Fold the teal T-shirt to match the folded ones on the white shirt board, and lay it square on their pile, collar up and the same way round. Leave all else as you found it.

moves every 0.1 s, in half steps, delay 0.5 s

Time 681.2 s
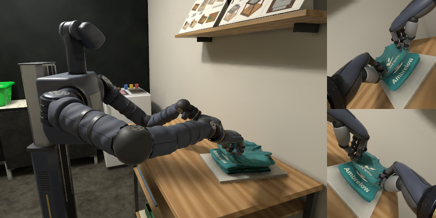C515 R566600446529593521581464547000t514544624i522557627m503560625r488549622l473552609e479554365 L559600477533594489410535525000t513455623i522450626m507445627r487453622l473451609e472601541

hold
Le510486517
Le521468537
Le526456546
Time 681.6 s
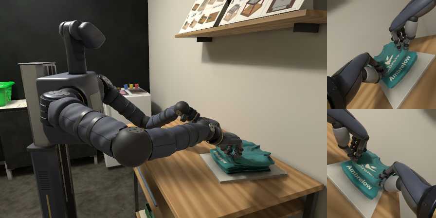C515 R565602446528594521581465547000t514544624i522557627m503560625r488549622l473552609e479555365 L558602476533594489409535524000t513455623i522450626m507445627r487453622l473451609e472601541

Le526450546
Le526446542
Le523444538
Le520448530
hold
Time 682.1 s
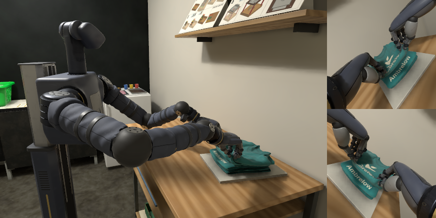C515 R565602446528594521581465547000t514544624i522557627m503560625r488549622l473552609e479555365 L558602476533594489410535524000t513455623i522450626m507445627r487453622l473451609e475596547

hold
hold
hold
hold
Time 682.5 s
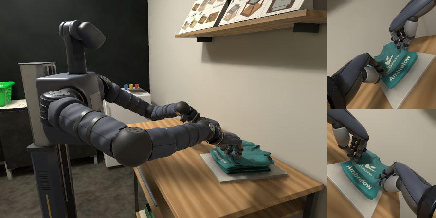C515 R565602446528594521581465547000t514544624i522557627m503560625r488549622l473552609e479554365 L558602476533594489409535524000t513455623i522450626m507445627r487453622l473451609e480585556

R498504499501500503500 L497504501501500503500
R496508498 L496508500
R494510498498498504500 L496510500498500504500
R494512498498498504500 L494512499498500504500
R494512498500500504500 L493514501499500506500
R493516497500500504500 L493514501
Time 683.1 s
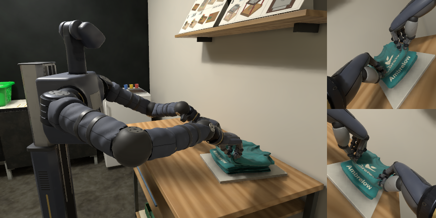C515 R565602446528594521581465547000t514544624i522557627m503560625r488549622l473552609e479554365 L558602476533594489409535524000t513455623i522450626m507445627r487453622l473451609e480584556

R493514495498500506500 L494514499500500504500
R495514496 L494514499500500504500
R496512498498500504500 L496514500498500504500
R496514498500500504500 L497512501498500504500
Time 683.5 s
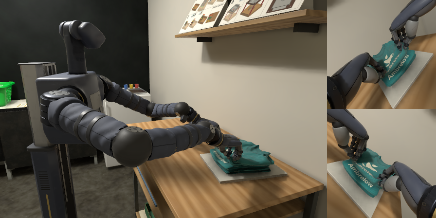C515 R564604446525594521582467548000t514544624i522557627m503560625r488549622l473552609e479555364 L557604476530595488409532524000t513455623i522450626m507445627r487453622l473451609e480585556

R496512498
hold
hold
hold
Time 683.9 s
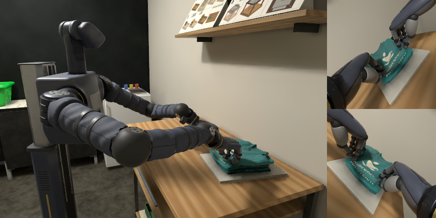C515 R563607445523595521583470548000t514544624i522557627m503560625r488549622l473552609e479555364 L556607476527595488408529524000t513455623i522450626m507445627r487453622l473451609e479586556

hold
hold
R497500497t506535480i496473488m502490496r500501500l500501500 L497498501t507468482i497523489m498514492r500499500l499499500
R496494494t503518490i498486494m501497498r499508500l499506500 L497490503t504484492i498509495m498506495r500491501l498492501
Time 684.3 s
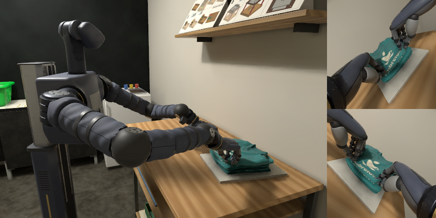C515 R562607445522595521583470548000t514544624i522557627m503560625r488549622l473552609e479555364 L555607476526596487407529524000t513455623i522450626m507445627r487453622l473451609e479586556

R497496497t501493499i498505499m501505500r499516500l499511500 Lt502510500i500491499m498491498r499480502l498484501
R499498497t500480501i498512499m500509501r500518500l499516500 L499494502t502521502i500486500m498484500r499481500l500482500
Rt501478501i498516499m500509501l500513500 Lt504524502i500481499m498487498r501487499l501488499
Rt500483501i499511498l500509500 Lm499492499r501493499l501493499
Rt500495500i500503499m500502500r500502500l501505500 Lt500505500i500494500m500499499l501495499
Ri500498499
hold
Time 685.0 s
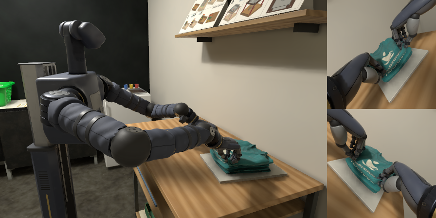C515 R562606444521595521583471548010t515538623i521562626m504564625r487563622l472562609e478554364 L555606477526596488407528524007t514462623i521443625m505437626r487437623l471437610e479585557

Ri500498500 Lt500499500i500501500
hold
hold
R490500498 L485500500
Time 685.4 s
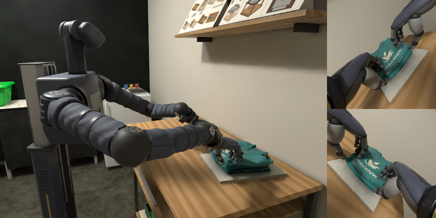C515 R562606444521595521583471548033t515523624i521571625m504570625r487569622l472571610e478554364 L555606477526596488407528524032t515477624i521430625m504430625r488430622l472429609e479585557

R481500494 L470498500e494500513
R475498491 L465496500
R475496491 L470494500
R478498490 L478492501
R482498490 L487484505501500503500
R490494487 L493470510
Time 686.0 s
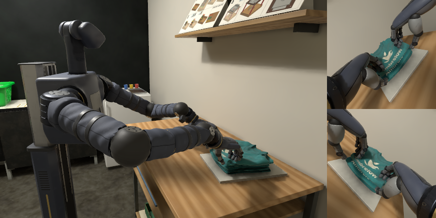C515 R561606444521595521583471548031t515524624i521569625m504570625r487569622l472572609e477554362 L553606477526596487407528524030t515476624i521431625m504431625r487430622l472428609e478585558

R497488488 L497458516499500502500
R501480487 L499454522498500504500
R501472487 L500458524
R503464488 L505462524498502504500
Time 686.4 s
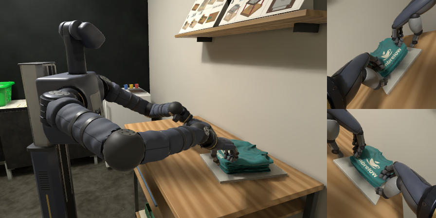C515 R556606442521595521583471548031t515524624i521569625m504570625r487569622l472572609e474554359 L547604477526596488407528524030t515476624i521431625m504431625r487430622l472428609e478585560

R505460489 L507466525498504504500
R507464490 L510468526500502504500
R508468491500502500500 L515468526500502504500
R508470491 L519470528498502504500
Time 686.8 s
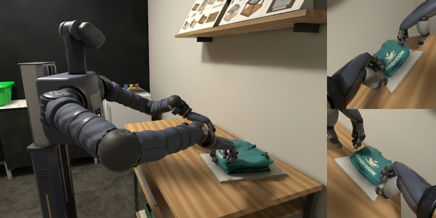C515 R555602439521595521583471548031t515524624i521569625m504570625r487569622l472572609e473552357 L546596481524596487407526524030t515476624i521431625m504431625r487430622l472428609e479581563

R510472491500504500500 L522470529498504504500
R512474492 L524474530500504504500
R516474494500504500500 L529474530498502504500
R516474494 L532476531498502504500e505474509
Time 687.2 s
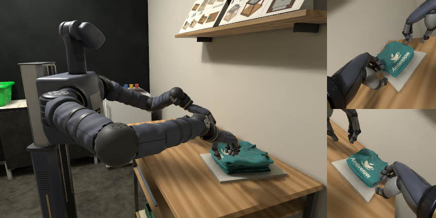C515 R556595437521595521583471548031t515524624i521569625m504570625r487569622l472572609e472548356 L548588486521597486406524526030t515476624i521431625m504431625r487430622l472428609e479576566

R518476495500502500500 L536478533498502504500
R519478495500502500500 L536480533498502504500
R519480497500504500500 L537482529498502504500
R519480495 L539486530500502504500
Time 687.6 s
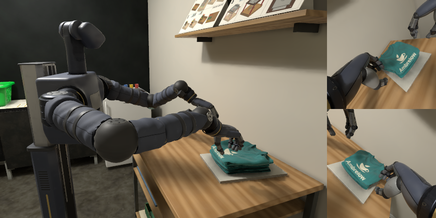C515 R559589435522595520584471546031t515524624i521569625m504570625r487569622l472572609e472545356 L553582492518597485406521528030t515476624i521431625m504431625r487430622l472428609e480572568

R519482495500504500500 L539488530
R519484495 L538490527499502502500
R519484497500502500500 L536492527499502502500
R518486499 L535494526499502502500
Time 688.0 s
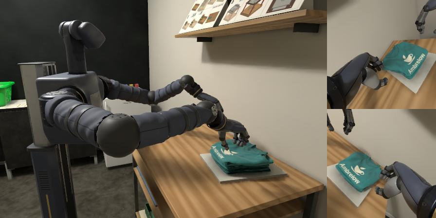C515 R563583434522596520585471544031t515524624i521569625m504570625r487569622l472572609e474543358 L561577500514598484406518529030t515476624i521431625m504431625r487430622l472428609e481568568

R518490499500502500500 L534496523499502502500
R516492498 L532498521
R513492499500502500500 L527498518499500502500
L515500511
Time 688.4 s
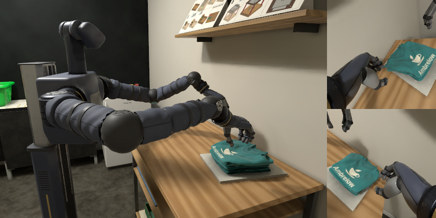C515 R567580433522596519586471542031t515524624i521569625m504570625r487569622l472572609e476542360 L569576505511598483406516531030t515476624i521431625m504431625r487430622l472428609e483564567

L505500504
hold
hold
B499500498
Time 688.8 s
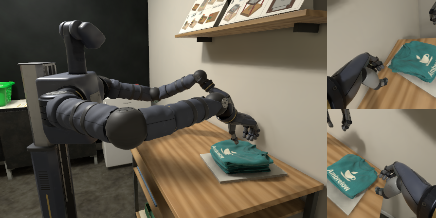C515 R571578432522596519587472541031t515524624i521569625m504570625r487569622l472572609e478541362 L576575510510598483406515532030t515476624i521431625m504431625r487430622l472428609e486562564

B497500491
B495500480
R498498495 L497498497 B492500469
L498498495 B489500459
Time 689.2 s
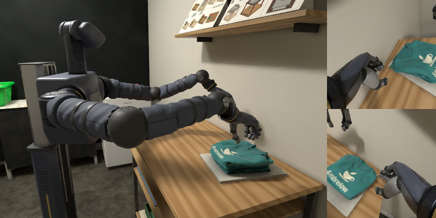C515 R571578432523596519587471541031t515524624i521569625m504570625r487569622l472572609e478541362 L577575511509598482406514531030t515476624i521431625m504431625r487430622l472428609e486562564

L498498495 B486501450
L499498497 B484501442
R496498498 L499498497 B482501436
B480501430
